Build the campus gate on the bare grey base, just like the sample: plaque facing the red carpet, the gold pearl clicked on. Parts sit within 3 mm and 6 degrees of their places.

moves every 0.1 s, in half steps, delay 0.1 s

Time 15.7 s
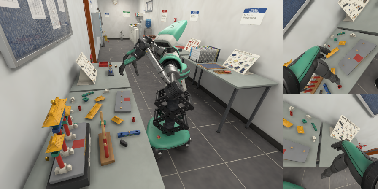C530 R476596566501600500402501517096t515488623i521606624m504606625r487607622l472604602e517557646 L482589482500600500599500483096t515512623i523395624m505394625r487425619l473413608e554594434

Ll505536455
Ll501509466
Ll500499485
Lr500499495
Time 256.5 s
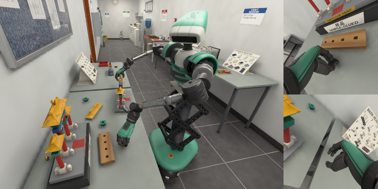C530 R449647582501600501401501487025t515527624i524567625m507566625r490540566l479539559e544575625 L479662392501600500557500582011t515466624i524439625m506440625r490460564l479461557e562570384

Lr500500497l500500498
Lr500500497l500500498
hold
L500494500r500499497l500499498
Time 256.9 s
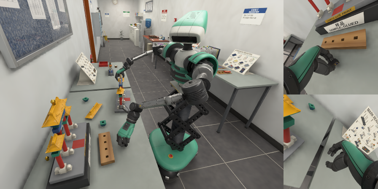C530 R449647582501600501401501487025t515527624i524567625m507566625r490540566l479539559e544575625 L479662392501600500557500582011t515466624i524439625m506440625r491460560l479461554e562570384

L500472504
L498448514
L494432538500508500500r499499499l500499499e506470497
L491428561500516500500e500468500
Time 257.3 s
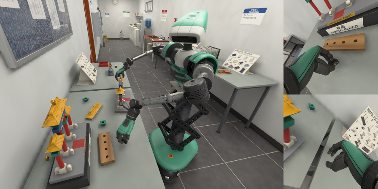C530 R449647582501600501401501487025t515527624i524567625m507566625r490540566l479539559e544575625 L479655394501600500557500582011t515466624i524439625m506440625r491459558l479460552e563568383

L486430581500520500500e491470505
L485438591500522498500r500499499l500499499e476476513
L483440597500522498500e474474515
L483444597500522498500e467476520
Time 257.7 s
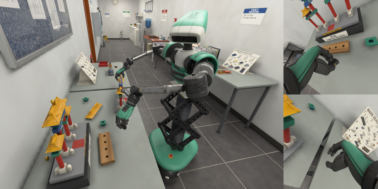C530 R449647582501600501401501487025t515527624i524567625m507566625r490540566l479539559e544574625 L477643408500600499567500575011t515466624i524439625m506440625r490458557l478459551e562562385

L483442597502522498500e467474522
L485444597502522498500
L485442597500522500500
L483442597500522500500
